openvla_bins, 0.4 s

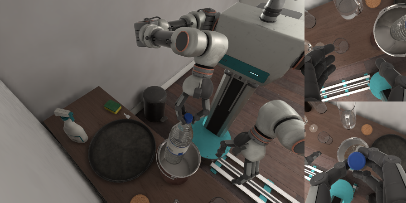R 121 56 568, -17 91 39, -96 -24 13, 19, tips 0 -15 144, 23 14 146, 0 22 147, -23 0 140. L 267 222 589, -32 77 55, -42 -64 65, 79, tips 0 50 145, 23 -47 147, 0 -47 147, -23 -47 147. Camera 895, 0 -63 -77

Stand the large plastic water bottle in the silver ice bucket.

128 169 178 128 128 128 8 128 128 128 128 128 128 128 128 128 128 128 128 128 128 128 128 128 128 161 128 128 128 128 128 128 128 128 128 128 128 128
